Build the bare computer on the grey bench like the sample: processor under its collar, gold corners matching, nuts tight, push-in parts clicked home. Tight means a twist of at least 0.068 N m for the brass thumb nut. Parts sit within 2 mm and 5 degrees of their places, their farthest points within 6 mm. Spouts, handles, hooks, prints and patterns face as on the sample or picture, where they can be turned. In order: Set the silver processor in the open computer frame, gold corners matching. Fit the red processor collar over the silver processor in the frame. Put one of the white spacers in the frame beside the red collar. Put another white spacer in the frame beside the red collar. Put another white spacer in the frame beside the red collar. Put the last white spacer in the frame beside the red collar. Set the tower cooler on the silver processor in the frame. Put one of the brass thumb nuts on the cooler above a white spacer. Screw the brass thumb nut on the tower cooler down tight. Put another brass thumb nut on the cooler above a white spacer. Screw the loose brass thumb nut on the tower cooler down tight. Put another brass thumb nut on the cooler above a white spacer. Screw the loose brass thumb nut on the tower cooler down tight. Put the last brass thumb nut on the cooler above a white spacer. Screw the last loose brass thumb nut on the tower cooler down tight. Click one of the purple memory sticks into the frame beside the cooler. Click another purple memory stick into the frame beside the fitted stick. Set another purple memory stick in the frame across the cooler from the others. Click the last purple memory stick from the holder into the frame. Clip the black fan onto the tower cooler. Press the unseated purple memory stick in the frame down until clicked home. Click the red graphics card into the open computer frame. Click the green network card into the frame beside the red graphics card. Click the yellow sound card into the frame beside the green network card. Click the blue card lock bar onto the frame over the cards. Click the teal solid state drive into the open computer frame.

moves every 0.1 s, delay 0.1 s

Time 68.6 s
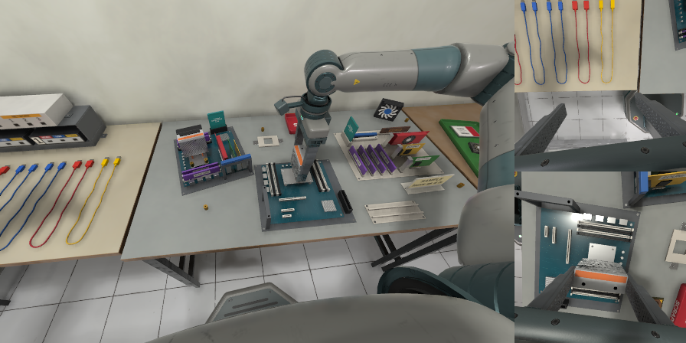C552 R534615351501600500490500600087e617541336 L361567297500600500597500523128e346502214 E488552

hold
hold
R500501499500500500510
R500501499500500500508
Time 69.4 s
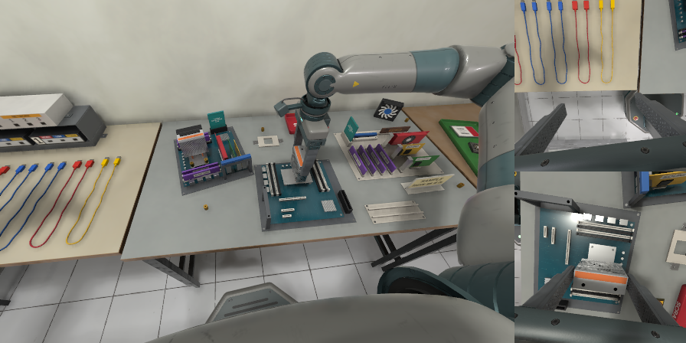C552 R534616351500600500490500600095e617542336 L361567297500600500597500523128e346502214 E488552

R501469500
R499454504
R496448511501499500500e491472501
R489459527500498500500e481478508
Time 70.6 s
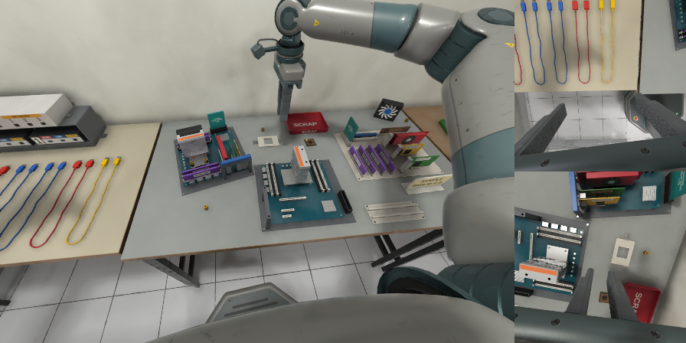C552 R518598389501600499484501599026e592534348 L361567297500600500597500523128e346502214 E488552

R474510563502497500500e442508516
R476521558502497501500e444514514
R479535552502497501500
R484549542502496500500
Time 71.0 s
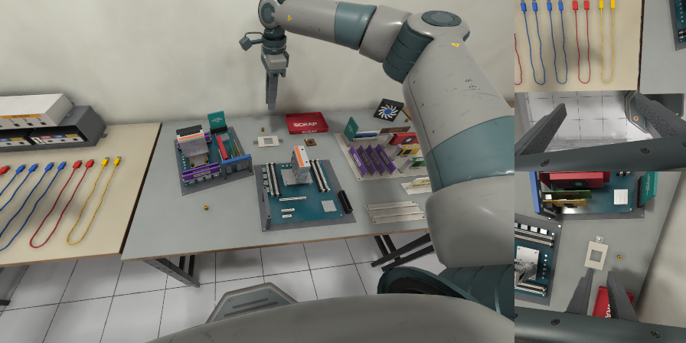C552 R510603408500600499481501598026e574538352 L361567297500600500597500523128e346502213 E488552

R489558532
R493564521501497500500
R496565513501497500500
R498558506501497500500
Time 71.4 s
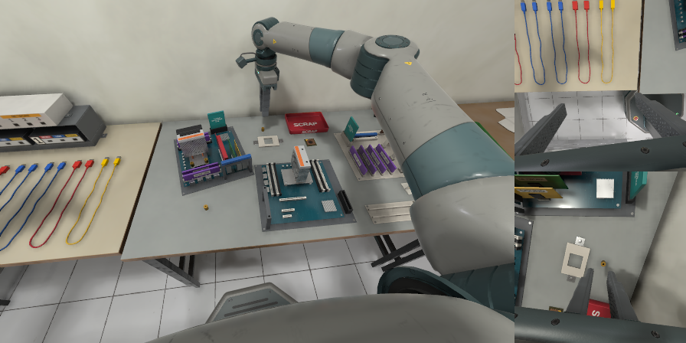C552 R507622417500600499477501597026e564549354 L361567297500600500597500523128e346502213 E488552

R500548503
R501530501
hold
R501505499
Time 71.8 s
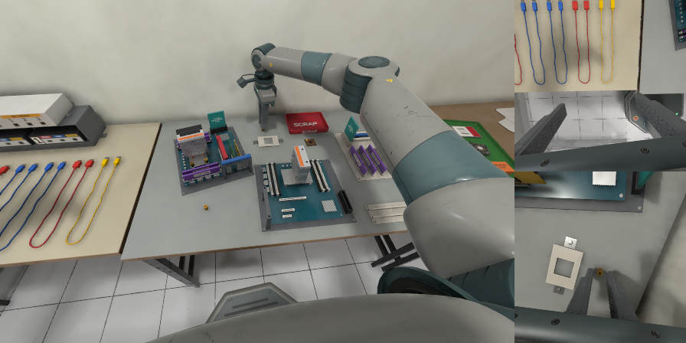C552 R507634418500600500476500597026e562556354 L361567297500600500597500523128e346502213 E488552

hold
hold
hold
R501505499
R501510499
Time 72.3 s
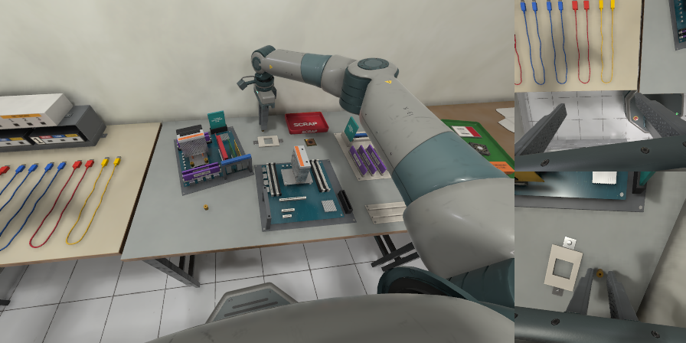C552 R507635418500600500475500597026e562556354 L361567297500600500597500523128e346502213 E488552

R502512499
R501511499
R501508499
hold
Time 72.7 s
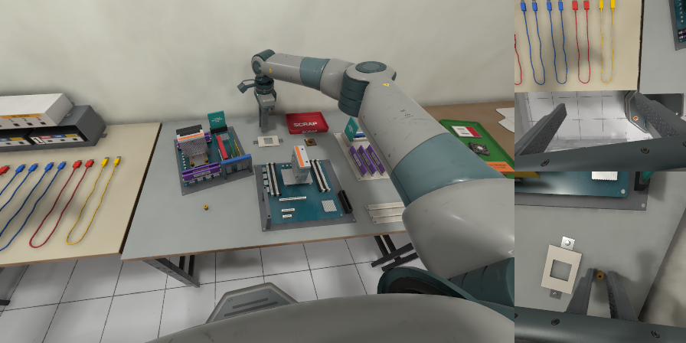C552 R507639418500600500475500597026e562558354 L361567297500600500597500523128e346502213 E488552

R501502499
hold
R501500499500499501474
hold
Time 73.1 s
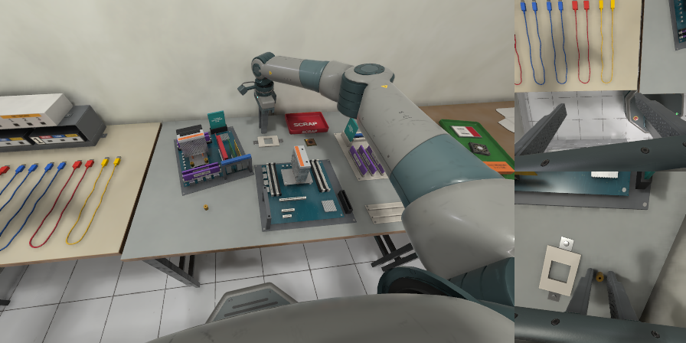C552 R507640418500600500475500597026e562559354 L361567297500600500597500523128e346502213 E488552

hold
R501499499500500500500
R501491498
R502476497500499500500
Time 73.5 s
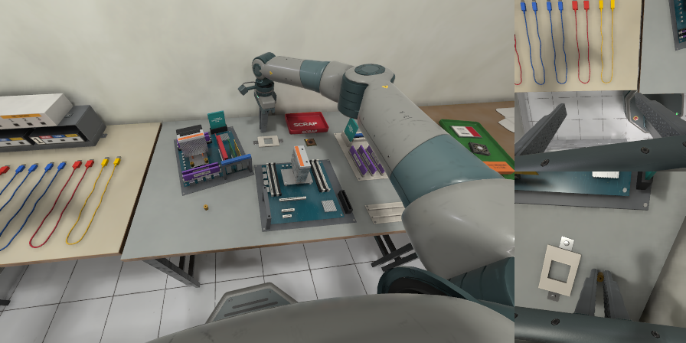C552 R507640418500600500475500597012e562559354 L361567297500600500597500523128e346502213 E488552

R503459493500497500500
R505446486500495500500
R508443474500494500500
R512449461500494500500
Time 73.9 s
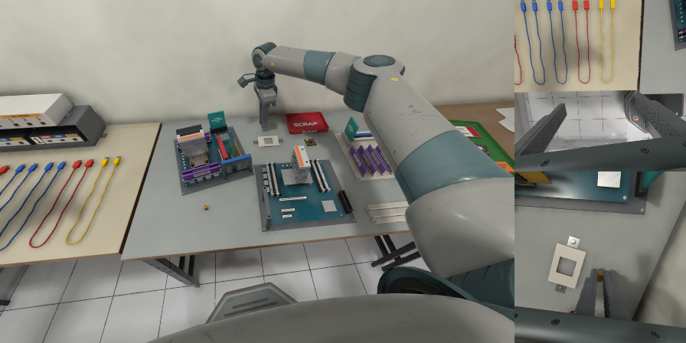C552 R507628416500600501471499596012e568550354 L361567297500600500597500523128e346502213 E488552

R515461448499494500500
R518474439499493500500e549480490
R519486434499493500500
R520494431499493500500
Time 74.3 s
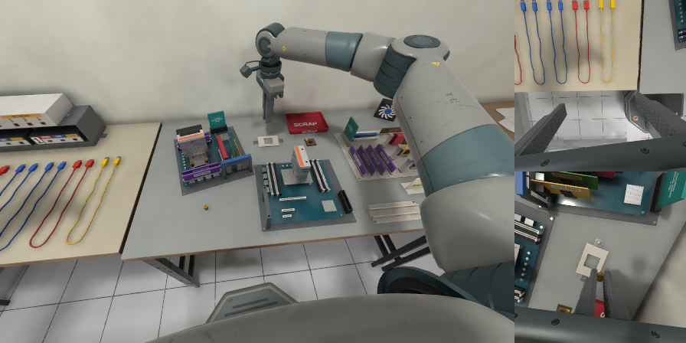C552 R511615400500600502464499593012e584543351 L361567297500600500597500523128e346502213 E488552

R520498429498493500500
R520499429498494500500
R520500429498494500500
R520500429499494500500
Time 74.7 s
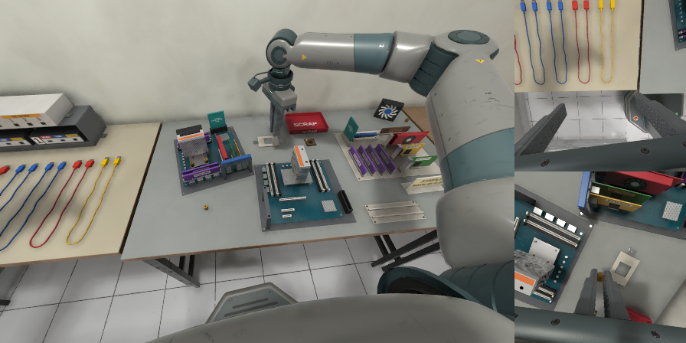C552 R517614378500600501458499591012e598542346 L361567297500600500597500523128e346502213 E488552

R518509437499494500500e527502488
R515525450499495500500
R510538467498496500500
R505545481
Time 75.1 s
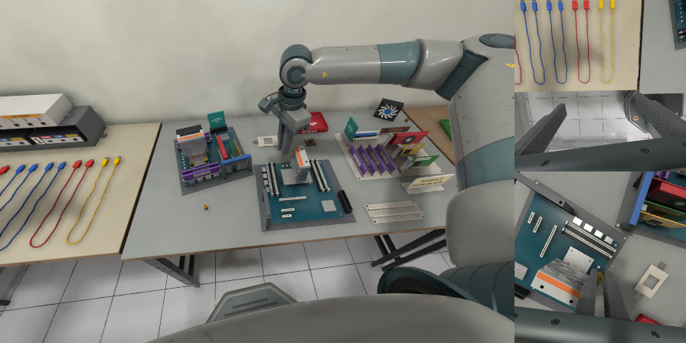C552 R522618360500600501452499588012e606544343 L361567297500600500597500523128e346502214 E488552

R503538491
R501523496
R501510498
hold
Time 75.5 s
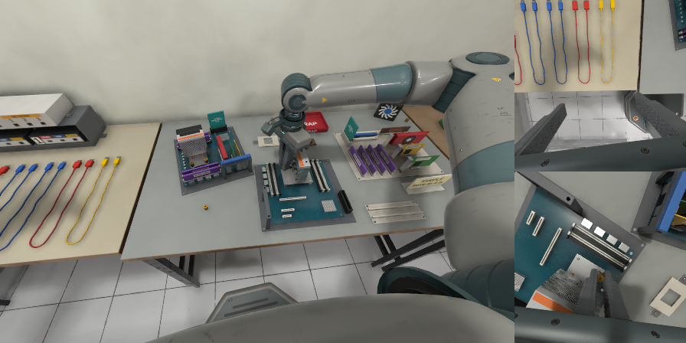C552 R523630356500600500451500587012e606550343 L361567297500600500597500523128e346502213 E488552

hold
hold
R501502500
R501505500
R501506499
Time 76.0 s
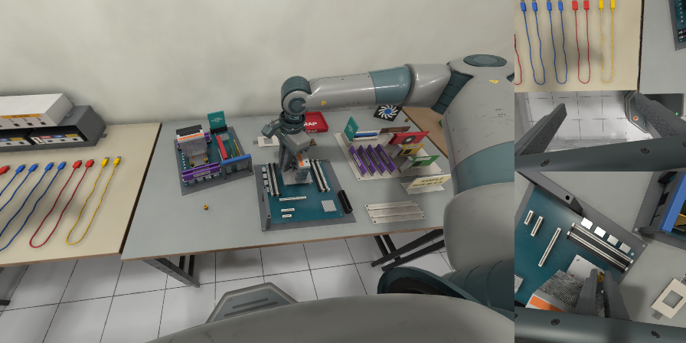C552 R523631356500600500451500587012e606550343 L361567297500600500597500523128e346502214 E488552

R501505499
R501503499
R501502499
R501503499
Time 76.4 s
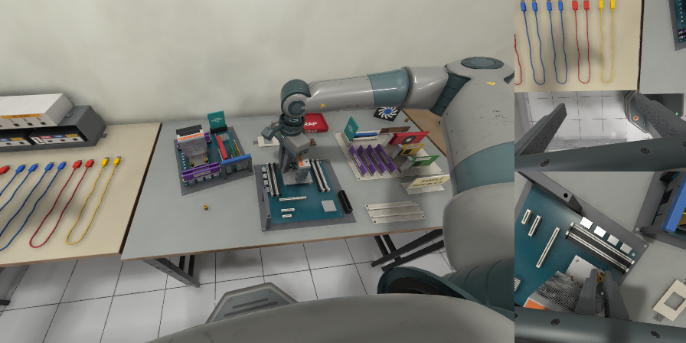C552 R523632356500600500451500587012e606551343 L361567297500600500597500523128e346502214 E488552

R501504499501504500500
R501503499500523500500
R501501499500541500500e497502501
R501501499500540500500
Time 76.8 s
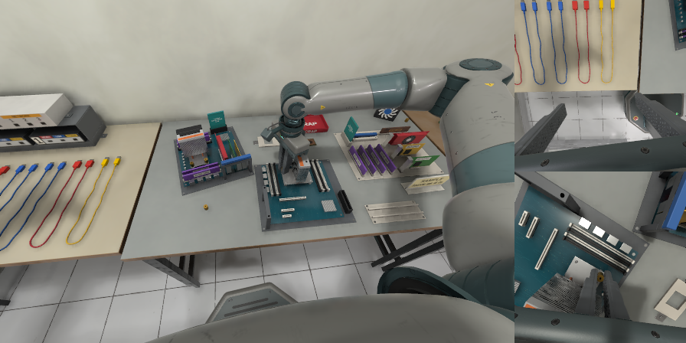C552 R523633356500600500462500592012e606552343 L361567297500600500597500523128e346502214 E488552

hold
hold
R501501499500504500500
hold
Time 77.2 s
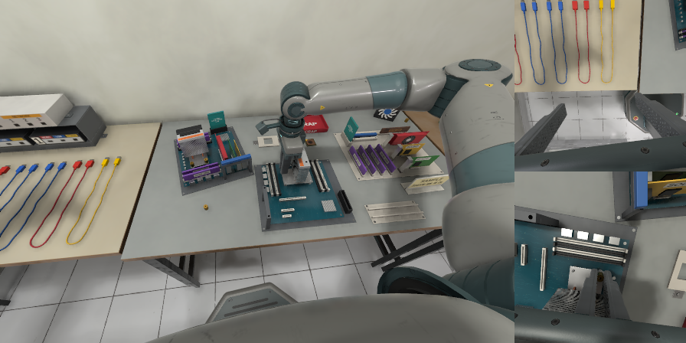C552 R523633356500600500489500599012e606552343 L361567297500600500597500523128e346502214 E488552

hold
hold
R501501499500500500510
R501501499500500500504
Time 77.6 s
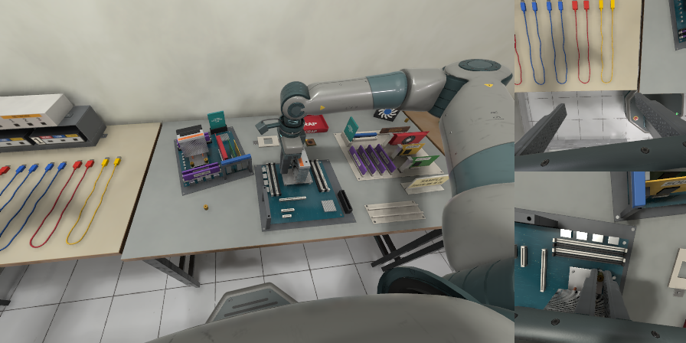C552 R523633356500600500490500600013e606552343 L361567297500600500597500523128e346502214 E488552

hold
hold
hold
hold
